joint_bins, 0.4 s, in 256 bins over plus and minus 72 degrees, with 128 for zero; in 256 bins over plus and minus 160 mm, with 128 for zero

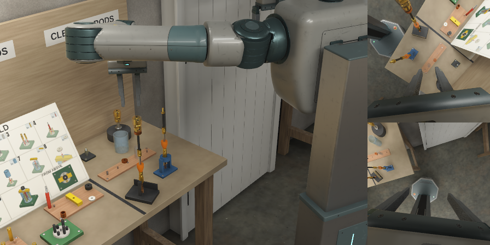R joints 102 18 -76 132 -70 95 -64, 362 -28 456, 0 0 -100, 0 -100 0, 128. L joints 106 75 -118 115 89 -77 -161, 483 462 267, -1 0 -100, 36 93 -1, 42. Torso joints 866. Base. Camera -1003 885 1032, 81 -34 -48, -40 -92 -2

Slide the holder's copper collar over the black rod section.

128 128 128 128 129 128 128 255 118 121 120 114 125 145 148 85 126 128 128 128
